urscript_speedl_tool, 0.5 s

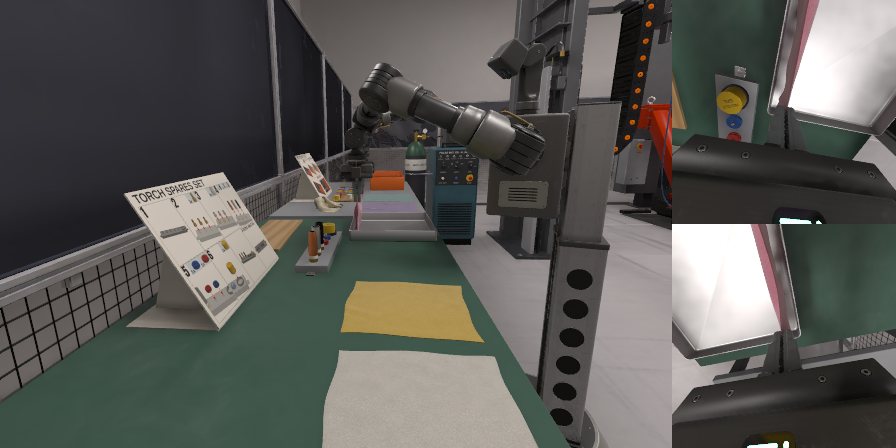R 95 208 1475, 0 100 0, -99 0 12, 2. L 70 207 1279, 0 100 0, 99 0 -12, 2. Base. Camera 349, -1 23 97, 100 3 0

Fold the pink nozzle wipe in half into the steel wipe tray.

speedl(in_tool([0.000, -0.033, 0.037, -0.12, 0.00, 0.00]), a=5) # right
rq_move(255) # right
speedl(in_tool([0.000, 0.034, 0.036, 0.14, 0.01, 0.00]), a=5) # left
rq_move(255) # left
set_base([0.000, 0.000, 0.000])
